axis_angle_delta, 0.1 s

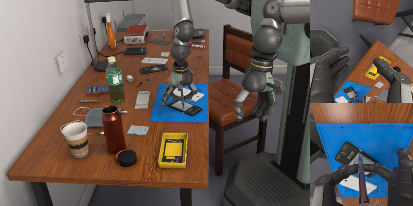R 477 -135 66, -5 -9 -100, 88 -47 0, 5, tips 0 -13 129, 23 81 144, 0 10 131, -23 81 144. L 472 292 216, 18 0 -98, 98 -1 18, 52, tips 0 36 145, 23 -34 146, 0 -34 146, -23 -34 146. Base. Camera 1056 971 770, -33 -80 -49, -90 42 -8

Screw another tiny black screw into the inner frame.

right position: 0.1 0.1 -0.1; gripper: 0.0; thumb: 0.0 2.2 -1.7; index: 0.0 0.1 0.0; middle: 0.0 -3.3 -3.2; ring: 0.0 0.1 0.0
left position: 0.0 0.0 0.0; gripper: 5.2; thumb: 0.0 0.0 0.0; index: 0.0 0.0 0.0; middle: 0.0 0.0 0.0; ring: 0.0 0.0 0.0
base: 0.0 0.0 0.0
